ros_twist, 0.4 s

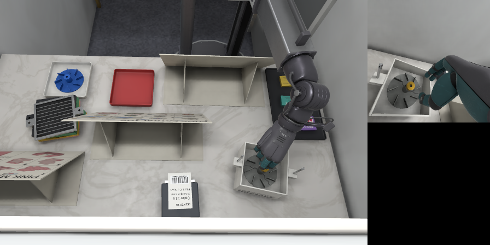R 839 16 176, -1 0 -100, 83 -56 0, 40, tips 15 20 122, 24 75 123, 6 75 123, -9 32 78, -18 32 70. Base. Camera 1032 -267 902, -40 4 -92, 3 100 3

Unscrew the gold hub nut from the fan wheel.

twist: {linear: {x: 0.034, y: 0.021, z: -0.110}, angular: {x: -0.01, y: -0.01, z: -0.05}}
gripper: {position: 0.040}
thumb: {thumb_x: 0.000, thumb_y: 0.000, thumb_z: 0.000}
index: {index_x: 0.000, index_y: 0.000, index_z: 0.000}
middle: {middle_x: 0.000, middle_y: 0.000, middle_z: 0.000}
ring: {ring_x: 0.000, ring_y: 0.000, ring_z: 0.000}
little: {little_x: 0.000, little_y: 0.000, little_z: 0.000}
cmd_vel: {linear: {x: 0.000, y: 0.000}, angular: {z: 0.000}}
